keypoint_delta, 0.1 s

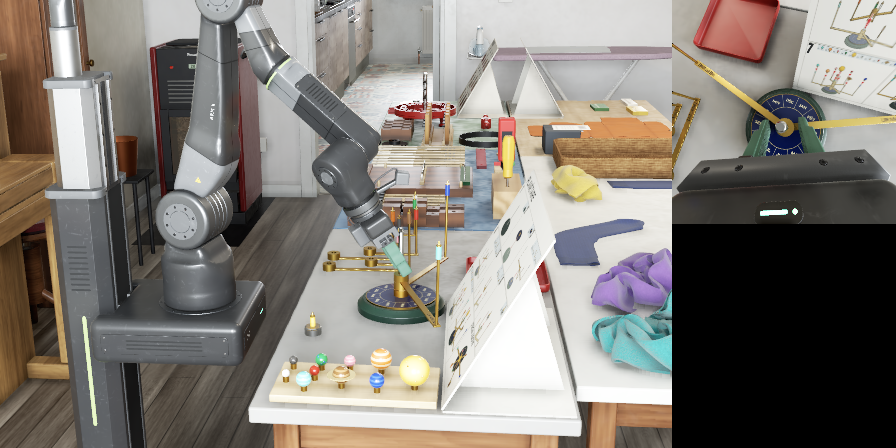R 105 569 1662, 49 87 11, 23 0 -97, 40. Camera 1435, -1 28 96, 100 2 0

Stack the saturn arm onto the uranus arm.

R499457501
